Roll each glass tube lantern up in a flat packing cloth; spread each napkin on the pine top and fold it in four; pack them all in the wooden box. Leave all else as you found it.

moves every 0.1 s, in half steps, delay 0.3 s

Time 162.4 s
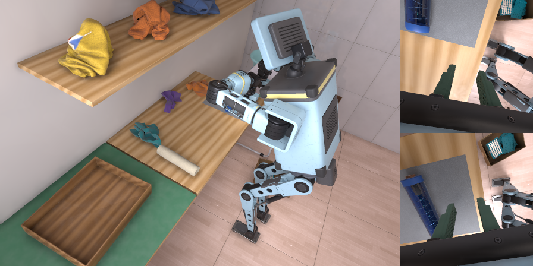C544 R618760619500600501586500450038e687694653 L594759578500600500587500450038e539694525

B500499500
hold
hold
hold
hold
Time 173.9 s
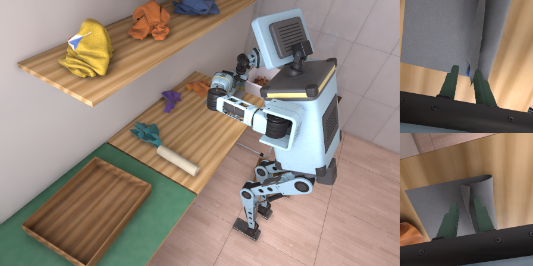C544 R589769649500600500586500449033e665699655 L566769608511598518586500449033e540704525

R501474487500480500507 L478470463519500488506e448496427
R503476483500478500500 L478470459523500486500e450500421
R503478483500478500503 L482474461522500487503
R502484489500482500500 L486482468515500490500
R501488494500488500500 L490486482509500493500
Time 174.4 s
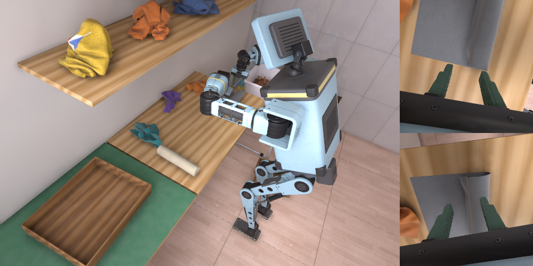C544 R589763647500600500592500461047e665696655 L562761602518594530586500449047e531703513

L495494492505500496500
hold
L500500500
hold
R501500498500498500503
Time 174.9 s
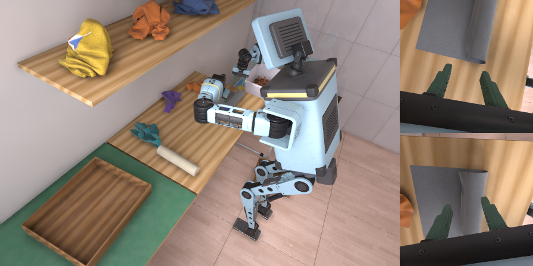C544 R590760645500600500596500472050e666695655 L559757596524588540586500449050e524704500

R500500496500494500500
R501502494502488501507
R502504489503478502500
R502506485503472502506
R500506484506468501500
R501506482506466501506
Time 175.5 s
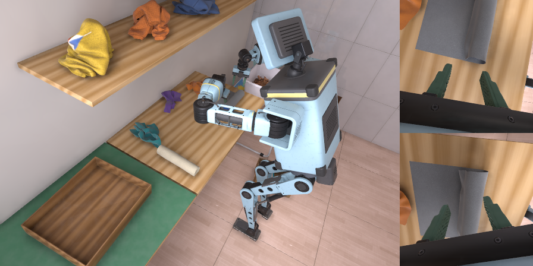C544 R590760644499600501598501479058e666695655 L559757596524588540586500449050e524704500

R501506482505466503500
R501506482505466503505
R501506482505466503500e500494500
R500506481504468500506
R500504481506468501500
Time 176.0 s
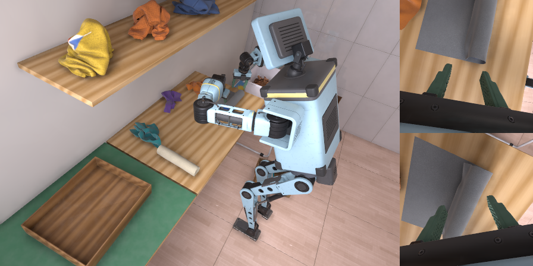C544 R590761639496600506599503510075e666696655 L559757596524588540586500449050e524704500

R501506479505466503506
R501506482505466503500
R501504482503466502506
R501504482506468501500
R500506481506468501506
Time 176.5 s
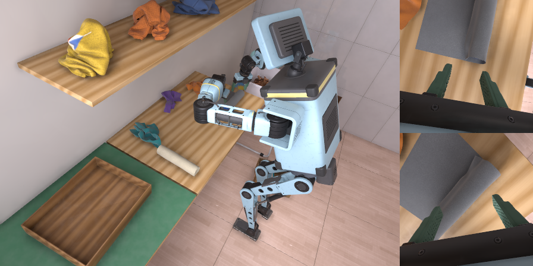C544 R590763634492599509591504541087e666695655 L559757596524588540586500449050e524704500

R500506481505466503500
R500506481503466502506
R501506482505468503500
R502506480505468503504
R503510479504470500500
